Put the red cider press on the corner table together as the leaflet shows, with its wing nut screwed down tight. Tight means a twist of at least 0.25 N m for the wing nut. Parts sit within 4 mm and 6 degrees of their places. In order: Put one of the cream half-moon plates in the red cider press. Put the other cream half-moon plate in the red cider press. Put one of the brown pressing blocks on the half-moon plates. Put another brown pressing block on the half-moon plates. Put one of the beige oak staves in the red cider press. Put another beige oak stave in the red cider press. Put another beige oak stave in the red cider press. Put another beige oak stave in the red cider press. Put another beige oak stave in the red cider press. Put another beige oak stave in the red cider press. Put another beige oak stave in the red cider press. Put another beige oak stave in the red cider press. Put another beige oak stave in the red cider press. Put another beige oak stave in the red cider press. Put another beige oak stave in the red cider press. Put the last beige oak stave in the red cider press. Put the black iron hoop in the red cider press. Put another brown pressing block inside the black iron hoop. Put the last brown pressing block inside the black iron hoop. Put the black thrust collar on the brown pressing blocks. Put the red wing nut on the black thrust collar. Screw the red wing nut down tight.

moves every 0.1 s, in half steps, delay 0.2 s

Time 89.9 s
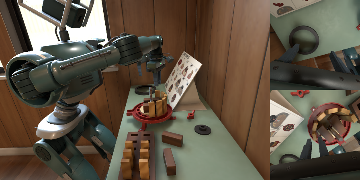C522 R521575444501600499445500416020e491514373 L507578516500600499443499418091e444541551

R487524383499482502500
R472526383499480502500
R463526386500480500500
R459528385500482500500
R456528386499482502500e452506395
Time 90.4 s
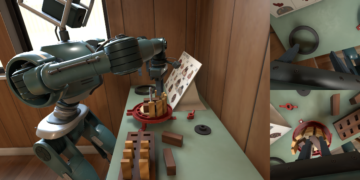C522 R520576414501600500460500408026e490515344 L507578516500600499443499418091e444541551

R456528388499480502500
R455526387499480502500
R455526387499482502500
R456526393499484502500
R461524406499484502500e422508433
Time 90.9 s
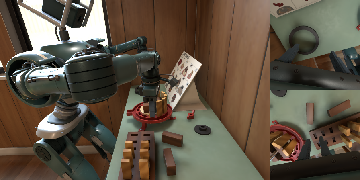C522 R509583386501600501476501403026e475518314 L507578516500600499443499418091e444541551

R471520426499488502500e437506453
R482516453497492500500
R490514473
hold
R500502497500500500500
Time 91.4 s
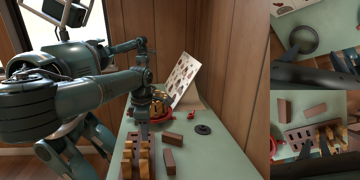C522 R498589360500600501491501400026e456522297 L507578516500600499443499418091e444541551

hold
hold
R502516501
R502530501
R500530500
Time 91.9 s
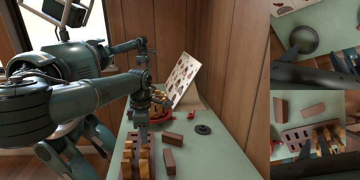C522 R498591358500600500491500400026e455522297 L507578516500600499443499418091e444541551

R500522500500502500474
R500514500
R500506500
R500502500
hold
